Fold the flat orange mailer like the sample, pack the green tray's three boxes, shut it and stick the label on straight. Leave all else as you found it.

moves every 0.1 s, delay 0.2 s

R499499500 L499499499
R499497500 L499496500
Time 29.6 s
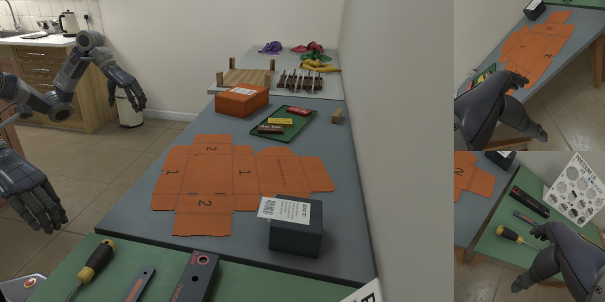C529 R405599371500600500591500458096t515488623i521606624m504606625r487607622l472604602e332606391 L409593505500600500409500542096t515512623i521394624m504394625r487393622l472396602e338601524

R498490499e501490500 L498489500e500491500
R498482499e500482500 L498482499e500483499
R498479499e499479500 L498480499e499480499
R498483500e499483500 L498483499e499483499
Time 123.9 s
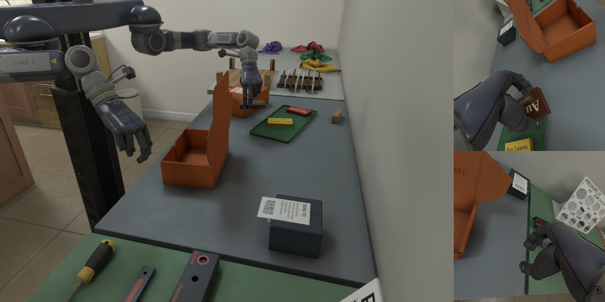C529 R442591416500600499582500443028t515525624i524568625m506569625r490541566l478539560e346538403 L510602534501600501488500599053t515489625i523421625m507421626r490458556l478459551e465558623

L450500485500484501500
L457500477500483501500
L466501470500481501500e525495485
L475502465500480501500e542503470
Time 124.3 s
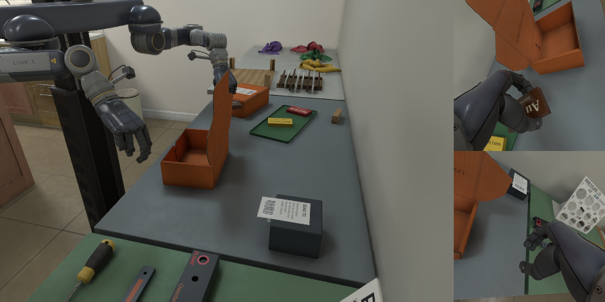C529 R442591416500600500582500443028t515525624i524568625m506569625r490541566l478539560e346538403 L491602529501600500467500594053t515489625i523421625m507421626r490458556l478459551e459554628

L482501460500478500500e556505451
L487500454499477500500e561505431
L490500449499477500500
L490501447499476500500
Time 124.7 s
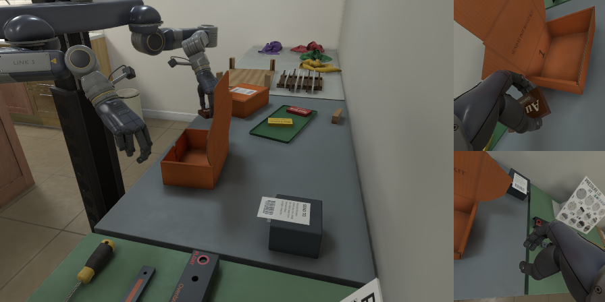C529 R443591416500600499582500443028t515525624i524568625m506569625r490541566l478539560e346538403 L481603513500600501440499580053t515489625i523421625m507421626r490458556l478459551e476553615

L489501445500476500500
L489501444500476500500e514502400
L489501445500476499500e500499406
L490501450500478499500e490500420
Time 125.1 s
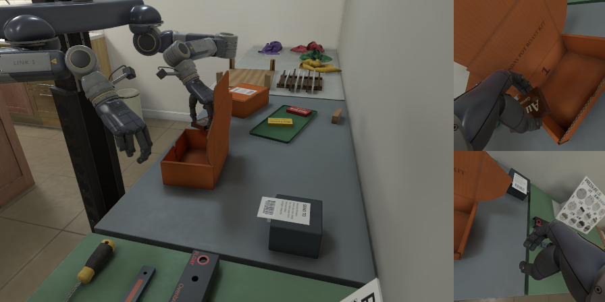C529 R443591416500600500582500443028t515525624i524568625m506569625r490541566l478539560e346537403 L477603489499600500416499554053t515489625i523421625m507421626r490458556l478459551e496556575

L491501457499482500500e485502438
L493500469499487500500e487497458
L495500482500491500500e491494474
L498500492
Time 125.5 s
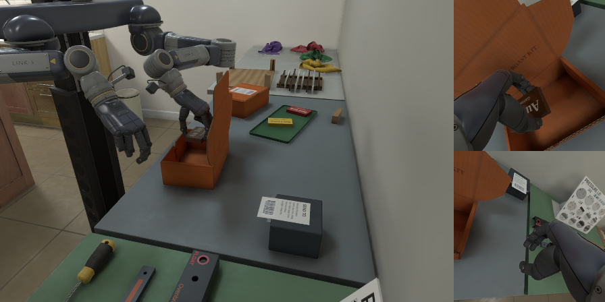C529 R442591416500600500582500443028t515525624i524568625m506569625r490541566l478539560e346537403 L474604467500600500403500525053t515489625i523421625m507421626r490458556l478459551e494556540

L499500498499499500500
hold
hold
hold
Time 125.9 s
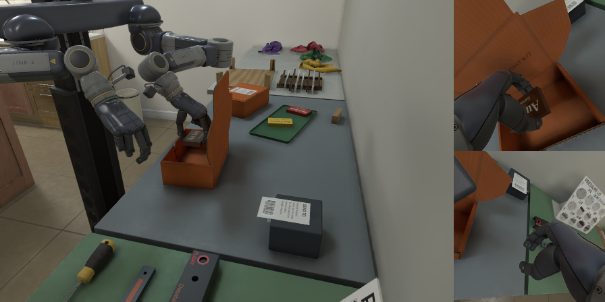C529 R442591416500600500582500443028t515525624i524568625m506569625r490541566l478539560e346537403 L473604464500600500402500519053t515489625i523421625m507421626r490458556l478459551e491555533

hold
L500499502
L501499503
L501500503
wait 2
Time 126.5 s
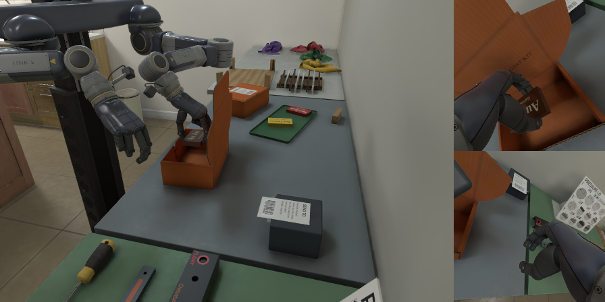C529 R442591416500600500582500443028t515525624i524568625m506569625r490541566l478539560e346537403 L473604464500600500402500519053t515489625i523421625m507421626r490458556l478459551e492555533

hold
L499515501
L499531501
L500537501e498517501
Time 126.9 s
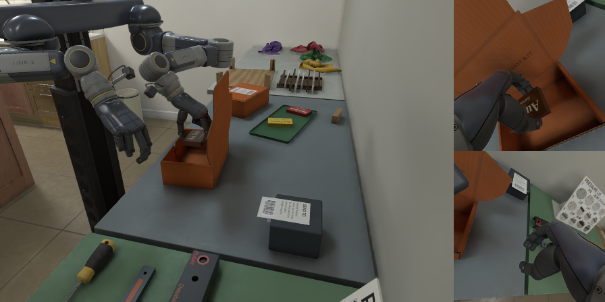C529 R442591416500600500582500443028t515525624i524568625m506569625r490541566l478539560e346537403 L473605464500600500402500519053t515489625i523421625m507421626r490458556l478459551e492555534

L500536501e497514499
L500530501
L500523501
L500517502
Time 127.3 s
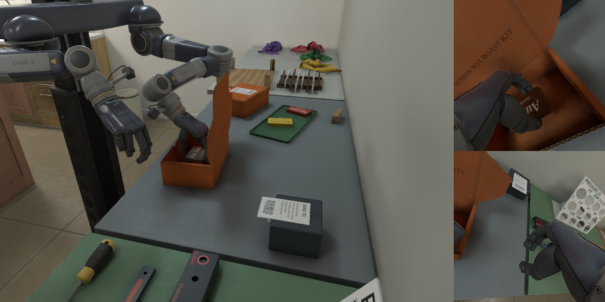C529 R442591416500600500582500443028t515525624i524568625m506569625r490541566l478539560e346537403 L473621464500600500402500519053t515489625i523421625m507421626r490458556l478459551e491562534

L499513502
L500507502
hold
hold
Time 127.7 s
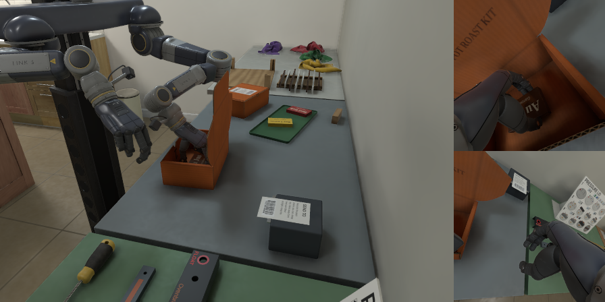C529 R442591416500600500582500443028t515525624i524568625m506569625r490541566l478539560e346537403 L473629464500600500402500519053t515489625i523421625m507421626r490458556l478459551e490567534

Lt501491499i500504499m499504499
Lt500497500i500501500m500502500
Lt500501500i500499500m500499500
Lt500502500i500498500m500498500
Lt500503500i500497500m500496500
Lt500504500i500496500m500496500
Lt500508500i500490500m500490500r500500503l500501504
Lt500505500i500491500r500501504l500501503
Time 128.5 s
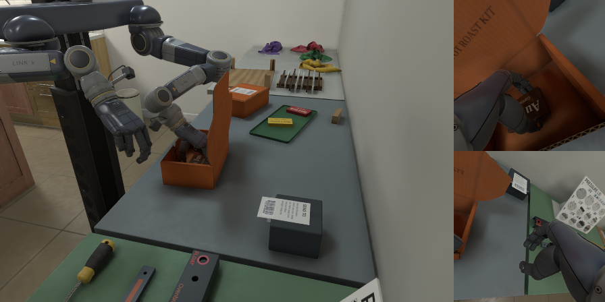C529 R442591416500600500582500443028t515525624i524568625m506569625r490541566l478539560e346537403 L473629464500600500402500519060t515493625i524418625m506417626r490458556l478459551e490567534

Lr500502507l501502506
Ll500500503
L499499501i500499500r500500504l500500503
L499496501r500500502l500500502
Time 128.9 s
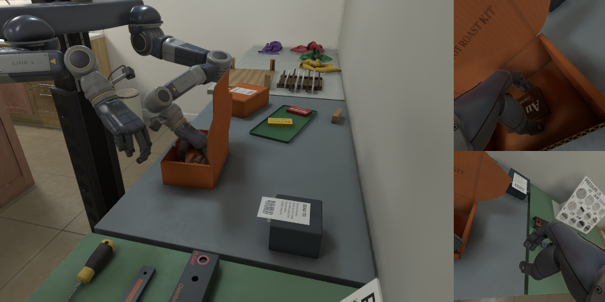C529 R442591416500600500582500443028t515525624i524568625m506569625r490541566l478539560e346537403 L473629464500600500402500519074t515498625i524410625m506409626r490459561l478460555e490567534

L499489501r500500502
L499470501e503483498
L499452502r500500502l500500501e503475496
L498448506e505475501
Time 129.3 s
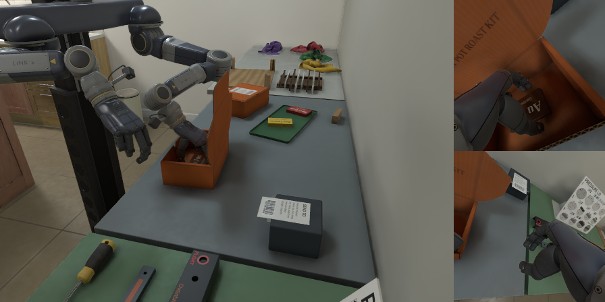C529 R442591416500600500582500443028t515525624i524568625m506569625r490541566l478539560e346537403 L473625464500600500402500519074t515498624i524409625m506409625r490460565l478460558e490566534

L500455514500503500500e507471509
L504470530500510500500l501501501e514468532
L508486546500516500500e517479556
L510496555500519500500e513492571
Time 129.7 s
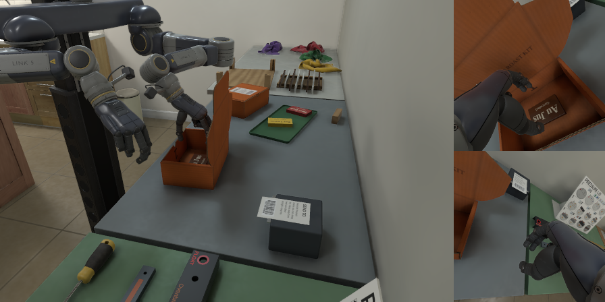C529 R442591416500600500582500443028t515525624i524568625m506569625r490541566l478539560e346537403 L473604468500600499403500523074t515498624i524409625m506409625r490460566l478460559e493554536

L510499558500520500500e506499584
L509499558501520500500e495506591
L509498556501520500500e481506597
L509498554500519500500e465498598
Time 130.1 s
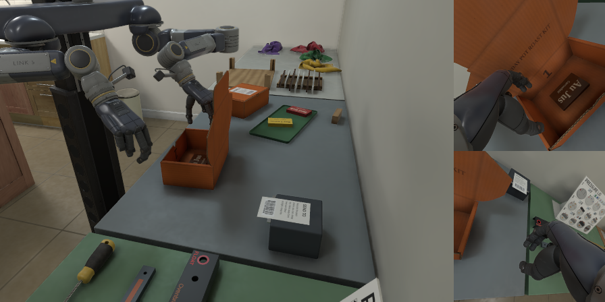C529 R442591416500600500582500443028t515525624i524568625m506569625r490541566l478539560e346537403 L478602495500600500416500554074t515498624i524409625m506409625r490460566l479461560e496550576

L509499553500518500500
L513500550500518500500
L518501547501519501500
L526501542500518500500
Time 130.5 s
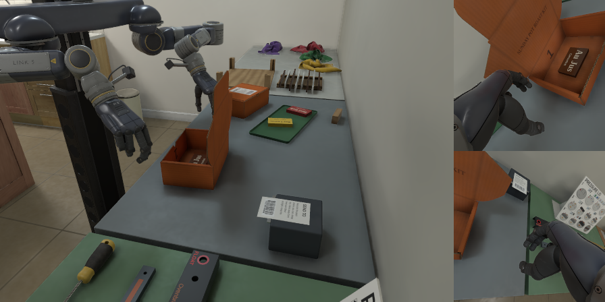C529 R442591416500600500582500443028t515525624i524568625m506569625r490541566l478539560e346537403 L481602515500600500432500573074t515498624i524409625m506409625r490460566l479461560e482549608

L533501536499517499500
L540502530500517499500
L546503524500516500500
L550504520500516500500
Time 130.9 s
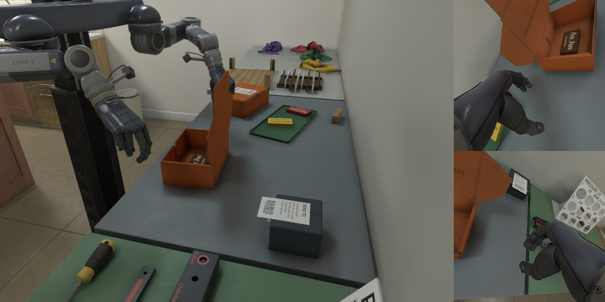C529 R442591416500600500582500443028t515525624i524568625m506569625r490541566l478539560e346537403 L493603533500600500453501588074t515498624i524409625m506409625r490460566l479461560e457547629

L552504517501516500500
L553504516501516499500e528514481
L554504516500516499500e531510477
L554504516500515499500e533508473
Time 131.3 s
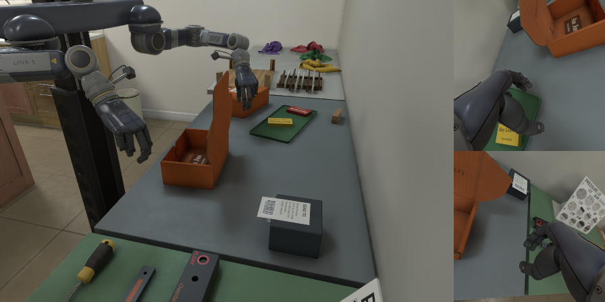C529 R443591416500600500582500443028t515525624i524568625m506569625r490541566l478539560e346537403 L516605541499600500476500597074t515498624i524409625m506409625r490460566l479461560e461554627

L554504516500515499500e535503468
L550504516501514499500
L544503514501512499500
L532502510501508499500
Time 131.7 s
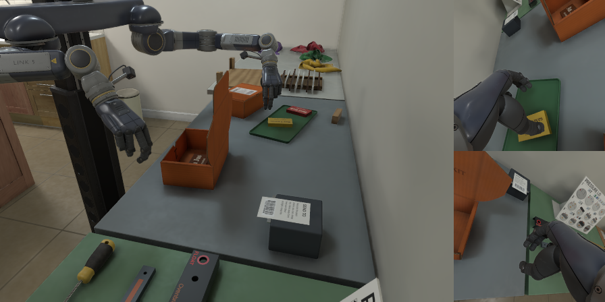C529 R443591416500600499582500443028t515525624i524568625m506569625r490541566l478539560e346537403 L540607548499600499499501600074t515498624i524409625m506409625r490460566l479461560e475558615

L521501507500505499500
L510500505500503499500
L503499502
L500499501
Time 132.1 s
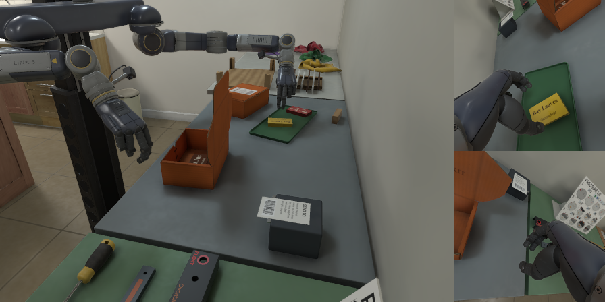C529 R443591416500600500582500443028t515525624i524568625m506569625r490541566l478539560e346537403 L553608552499600499511501599074t515498624i524409625m506409625r490460566l479461560e486557602

hold
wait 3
L498499500
hold
hold
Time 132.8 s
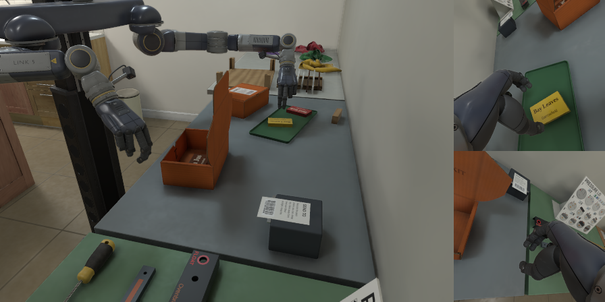C529 R442591416500600500582500443028t515525624i524568625m506569625r490541566l478539560e346537403 L553608552500600499511501599074t515498624i524409625m506409625r490460566l479461560e487557600

L499518500
L499536500e501515494
L499538500
L499531500501499500500
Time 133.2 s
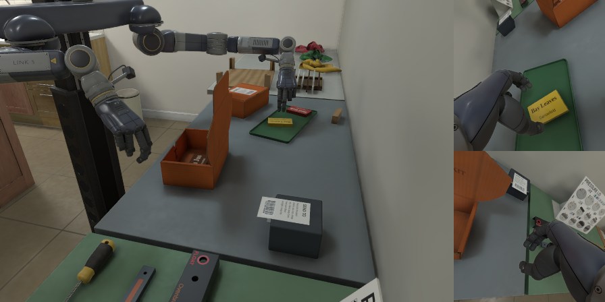C529 R442591416500600500582500443028t515525624i524568625m506569625r490541566l478539560e346537403 L553616552500600499511501599074t515498624i524409625m506409625r490460566l479461560e487560600

L498525500
L498519500
L498510500
hold
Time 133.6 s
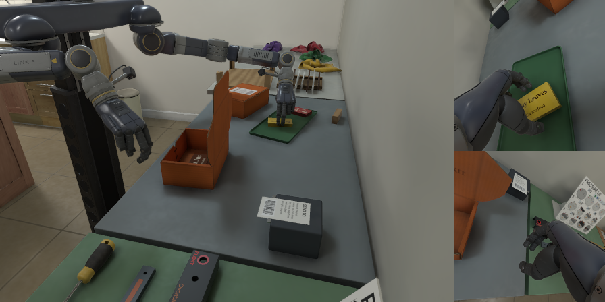C529 R443591416500600500582500443028t515525624i524568625m506569625r490541566l478539560e346537403 L553627552500600500511500599074t515498624i524409625m506409625r490460566l479461560e487565598

hold
L499499500
Lt500496500i500505500m500504500
Lm500505500
Lt500496500i500505500
Lt500496500i500505500m500505500
Lt500496500i500505500m500505500
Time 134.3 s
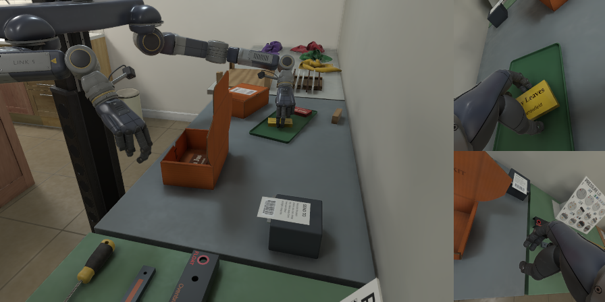C529 R442591416500600500582500443028t515525624i524568625m506569625r490541566l478539560e346537403 L553629552500600500511500599069t515496624i524412625m506412625r490460566l479461560e487567597

Lt500496500i500505500m500505500
Lt500496500i500505500m500505500
Lt500496500i500505500m500505500
Lt500501500i500505500m500505500
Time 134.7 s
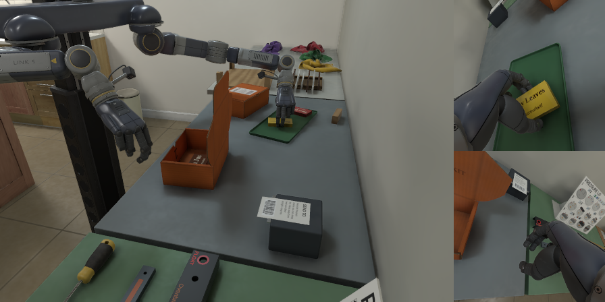C529 R442591416500600500582500443028t515525624i524568625m506569625r490541566l478539560e346537403 L553629552500600500511500599059t515491624i524418625m506418626r490460566l479461560e487567597

Lt500497500i500501500m500501499r500500499
Lt501491500i500502500m500502499r500500498l500499498
Lt501485499i500503500m500503499r500500497
Lt501487499r500500497l501500497
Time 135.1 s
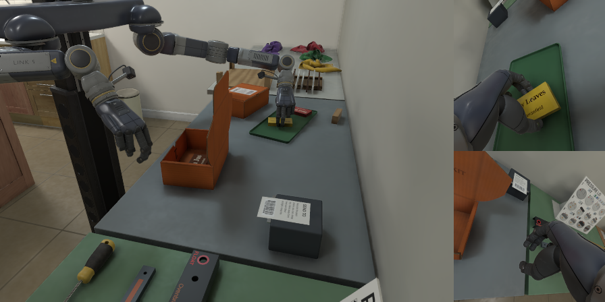C529 R442591416500600500582500443028t515525624i524568625m506569625r490541566l478539560e346537403 L553629552500600500511500599056t515492624i524422625m506421626r490460566l479461560e487567597

Lt500488499i499507499m500507499r500500497l501500497
Lr500500497
L499499500r499500497l500500498
Lt501488499r499500497l500500498
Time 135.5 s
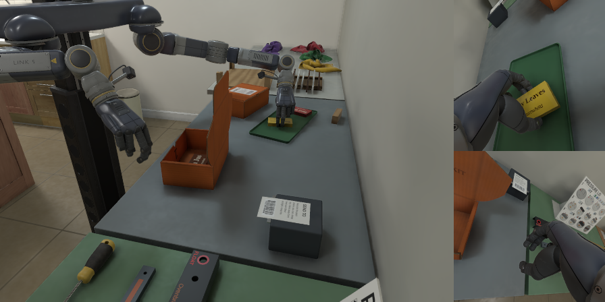C529 R442591416500600500582500443028t515525624i524568625m506569625r490541566l478539560e346537403 L553629552500600500511500599053t515488624i524420626m507420625r491460563l479461556e487567597

hold
Lr500499497l500499498
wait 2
L499486500r500499498l500499498
L499471500
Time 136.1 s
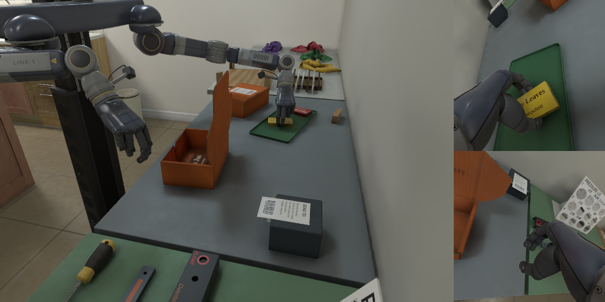C529 R442591416500600500582500443028t515525624i524568625m506569625r490541566l478539560e346537403 L553629552500600500511500599053t515489624i523421625m507421625r490459558l479460553e487567597

L498456501e501477508
L496447500t500488499r500498499e500473509
L487452496500497500500e493478517
L476465493499494500500
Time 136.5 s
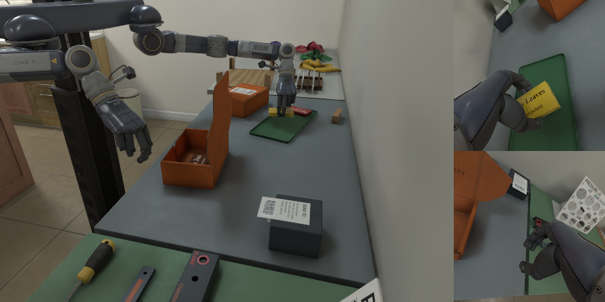C529 R443591416500600500582500443028t515525624i524568625m506569625r490541566l478539560e346537403 L553614552500600500511500599053t515489624i523421625m507421625r490458556l478459551e486561600

L464481491500490500500
L454493488500488500500
L447499485499486500500e467500534
L444499484499485500500e467495530
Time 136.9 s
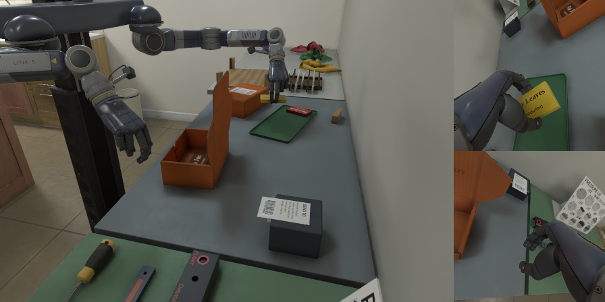C529 R442591416500600500582500443028t515525624i524568625m506569625r490541566l478539560e346537403 L541602549500600501499499600053t515489624i523421625m507421625r490457556l478459551e480555611

L442499483500485501500e469493525
L442499483500485501500e472488520
L442499483499485500500e474482517
L443499482499485500500
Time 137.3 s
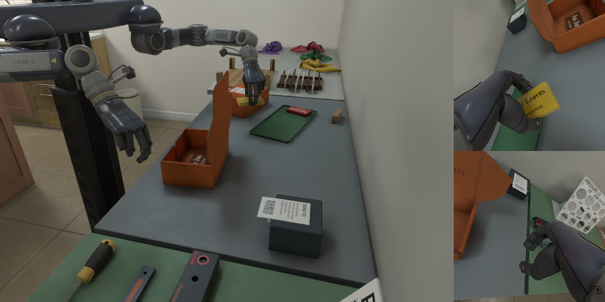C529 R442591416500600500582500443028t515525624i524568625m506569625r490541566l478539560e346537403 L517602542500600501476499597053t515489624i523421625m507421625r490457556l478459551e464553625

L446500479499485501500
L452500474500484501500
L461501469500484501500e528492482
L470501465500483501500e545507471
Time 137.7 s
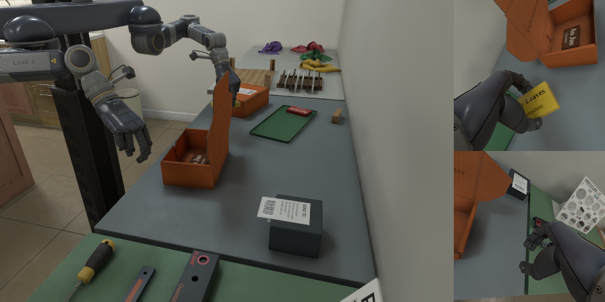C529 R442591416500600499582499443028t515525624i524568625m506569625r490541566l478539560e346538403 L494602533501600500454500589053t515489624i523421625m507421625r490457556l478459551e456544630

L478501461499481501500e557511455
L485501456499480500500
L489500451499479500500
L490500448499479500500
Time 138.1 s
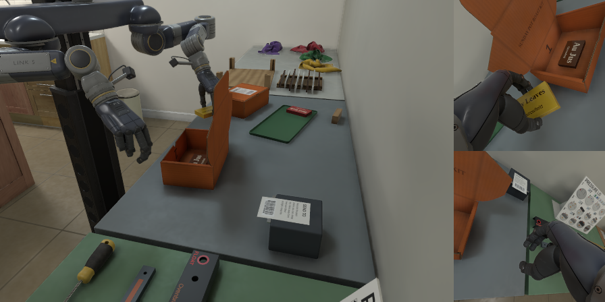C529 R443591416500600500582500443028t515525624i524568625m506569625r490541566l478539560e346538403 L482603516500600501433499574053t515489624i523421625m507421625r490457556l478459551e474544617

L489501447500479500500
L489502445500479500500e519503400
L489502444500479500500e504502406
L490501450500481500500
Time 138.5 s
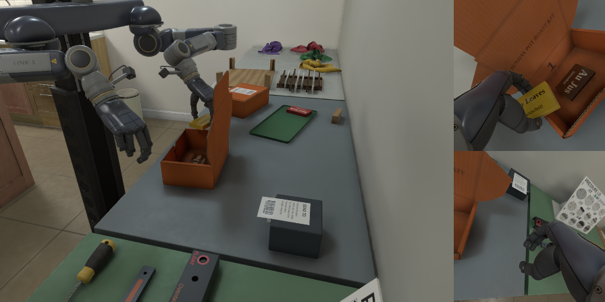C529 R443591416500600499582500443028t515525624i524568625m506569625r490541566l478539560e346538403 L478603493500600500413500549053t515489624i523421625m507421625r490457556l478459551e496548579

L491501458500484500500
L493501470499489500500
L495500482499493499500
L498499493
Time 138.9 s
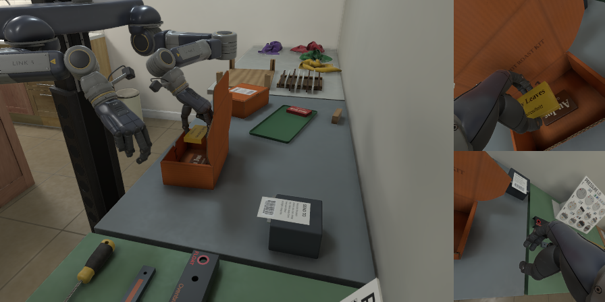C529 R442591416500600500582500443028t515525624i524568625m506569625r490541566l478539560e346537403 L475604472499600501403499524053t515489624i523421625m507421625r490457556l478459551e495550544

L499499499500499500500
hold
hold
hold
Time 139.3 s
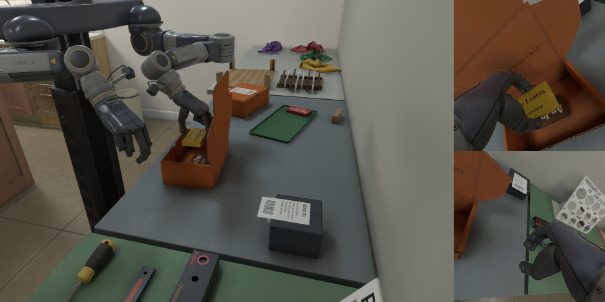C529 R442591416500600500582500443028t515525624i524568625m506569625r490541566l478539560e346537403 L474604468500600500402500519053t515489624i523421625m507421625r490457556l478459551e493551537

hold
L501500502
hold
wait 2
L500518501e499506499
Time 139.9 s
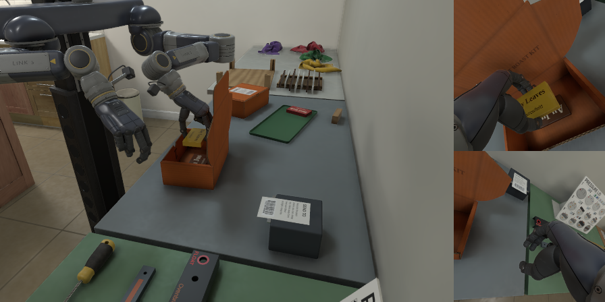C529 R442591416500600500582500443028t515525624i524568625m506569625r490541566l478539560e346537403 L474604469500600500402500519053t515489624i523421625m507421625r490457556l478459551e493551537

L500536502e498515499
L499538502e498519500
L500532502e498516500
L500525502
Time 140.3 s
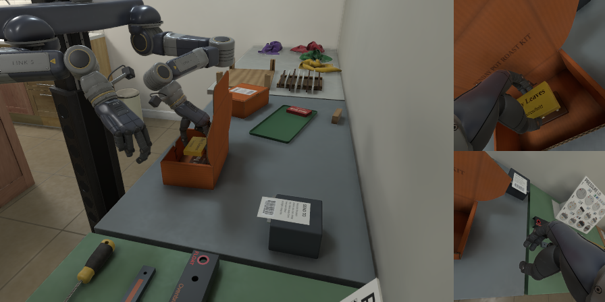C529 R442591416500600500582500443028t515525624i524568625m506569625r490541566l478539560e346537403 L474615469500600501402500519053t515489624i523421625m507421625r490457556l478459551e493554537

L499517501
L499508501
L500502501
hold
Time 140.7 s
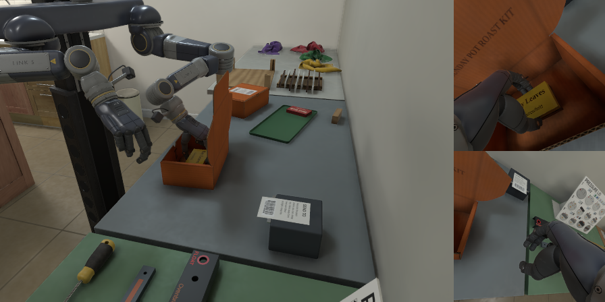C529 R442591416500600500582500443028t515525624i524568625m506569625r490541566l478539560e346537403 L474625469500600500402500519053t515489624i523421625m507421625r490457556l478459551e492560537

hold
Lt500491499i500504499m499505499
Lt500497500i500502500m500502500
Lt500501500i500499500m500499500
Lt500502500i500498500m500498500
Lt500503500i500496500m500496500
Lt500504500i500496500m500496500
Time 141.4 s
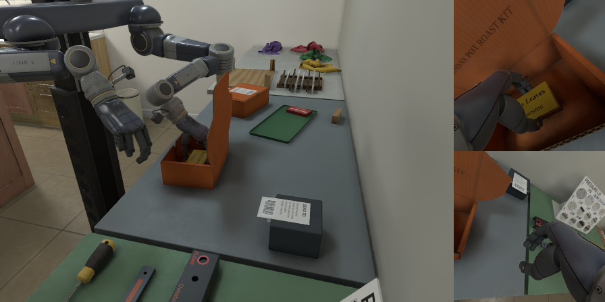C529 R442591416500600500582500443028t515525624i524568625m506569625r490541566l478539560e346537403 L475625469500600500402500519056t515491624i524420625m506420626r490457556l478459551e492561537

Lt500506500i500492500m500492500r500502504l500500503
Lt500503500l500501503
Lr500502507l501502506
Lr500500504l500501504
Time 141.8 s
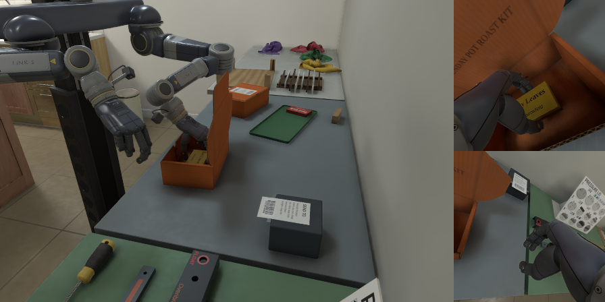C529 R442591416500600500582500443028t515525624i524568625m506569625r490541566l478539560e346537403 L475625469500600500402500519069t515496624i524412625m506412626r490458559l478459553e492561537

L499499501r500500504l500500503
L499495501l500500502
L499488501r500500502
L499470502r500500502l500500502e502485500
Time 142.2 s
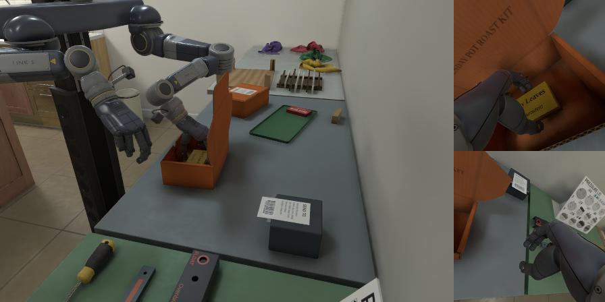C529 R442591416500600500582500443028t515525624i524568625m506569625r490541566l478539560e346537403 L474625469500600500402500519070t515496624i524411625m506411625r490459563l478460557e492561537

L498453504l500500501e504476502
L499454513500498500500r500501501e505472507
Re502500500 L502465525500495500500l501501501e506466515
L506480539500492500500e506458524
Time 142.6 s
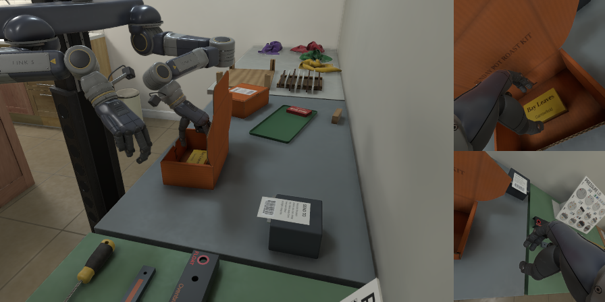C529 R442591416500600500582500443028t515525624i524568625m506569625r490541566l478539560e346537403 L474610470500600500402500519070t515496624i524411625m506411625r490459565l478460559e493555537

L509493552500490500500e506460536
L510498558500489500500e505470543
L510499559500489500500e501475545
L510499558501488500500e500483547
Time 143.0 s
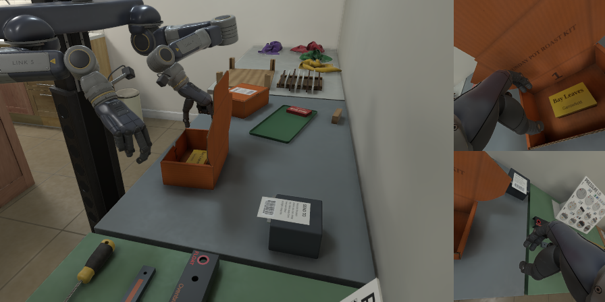C529 R442591416500600500582500443028t515525624i524568625m506569625r490541566l478539560e346537403 L477603488500600500400501506070t515496624i524411625m506411625r490460566l479461560e496538548

L510499557501488501500e497491551
L512499555500489501500e494503558
L516500552500489500500e491515562
L523501548501489500500e485516561
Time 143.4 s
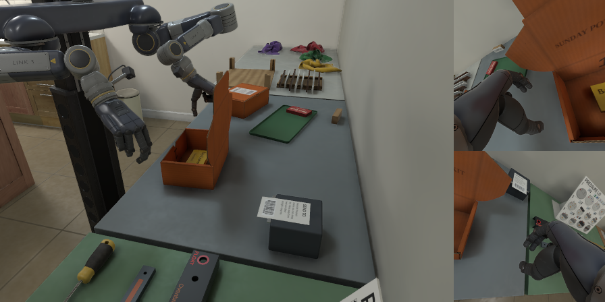C529 R442591416500600500582500443028t515525624i524568625m506569625r490541566l478539560e346537403 L481602514500600500401500488070t515496624i524411625m506411625r490460566l479461560e495530570

L529501543501489500500e479506558
L536501537500490499500e475500549
L542502533500490499500e475497539
L547502529501490500500e480498529
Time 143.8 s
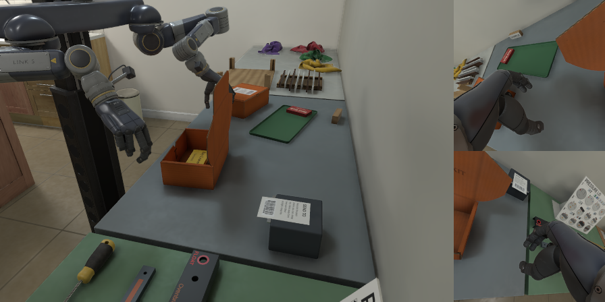C529 R442591416500600500582500443028t515525624i524568625m506569625r490541566l478539560e346537403 L492603534500600500404499472070t515496624i524411625m506411625r490460566l479461560e488535597

L550502527500491500500e485501518
L551502526500491499500e490501513
L550502527500490499500e495503506
L550502526500490499500e499505502
